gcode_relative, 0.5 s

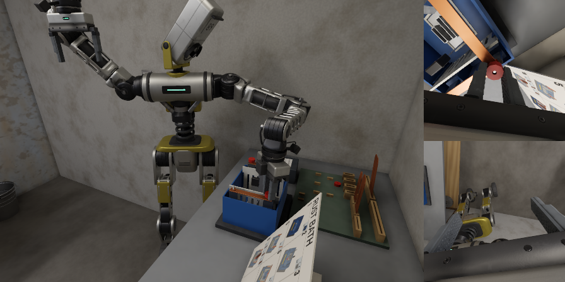R 314 -255 564, 0 0 -100, 0 -100 0, 110. L 467 327 171, 1 -2 -100, 96 28 0, 24. Base. Camera 1059 177 601, -92 -4 -39, -3 100 -2

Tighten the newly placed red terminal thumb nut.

T2 G91 G1 X-0.8 Y-0.6 Z-0.2 A0.1 B-0.1 C-64.0 S0.0
